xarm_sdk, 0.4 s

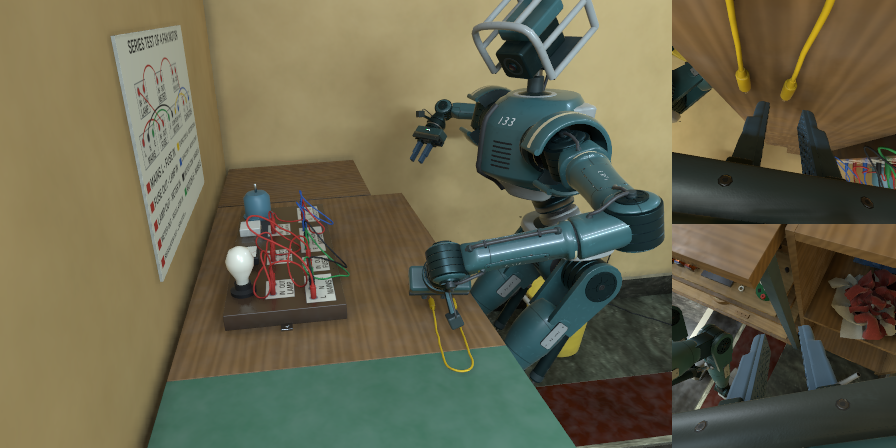R 189 -517 82, 57 41 -71, 59 -81 1, 28. L 373 342 44, -12 -71 -69, 99 -17 0, 28. Base. Camera 645 1257 595, -8 -92 -38, -99 11 -5
right.set_servo_cartesian([189.5, -517.0, 81.7, 179.3, -44.5, 36.4])
right.set_gripper_position(217)
left.set_servo_cartesian([372.5, 342.0, 43.7, 179.6, 46.1, 80.1])
left.set_gripper_position(214)
base.move(0.0, 0.0, 0.0)

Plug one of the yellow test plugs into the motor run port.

right.set_servo_cartesian([189.6, -516.8, 81.5, 179.3, -44.5, 36.4])
left.set_servo_cartesian([370.5, 329.5, 16.3, 179.6, 46.2, 80.2])
base.move(0.0, 0.2, 0.0)
